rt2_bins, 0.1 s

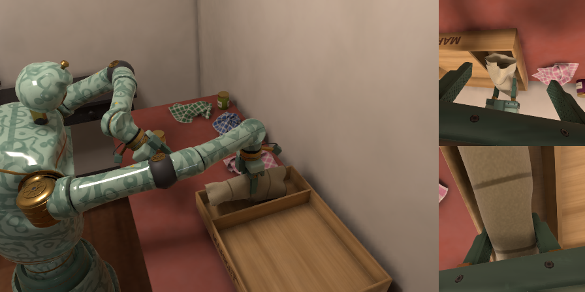R 704 -236 93, -1 -2 -100, 2 -100 2, 51. L 464 -153 177, 60 -24 -76, 37 93 0, 110. Base. Camera 308 -1020 906, 28 75 -60, 93 -36 -1

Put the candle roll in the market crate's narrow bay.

0 128 127 128 128 128 128 159 128 128 128 128 128 128 0 128 128 128
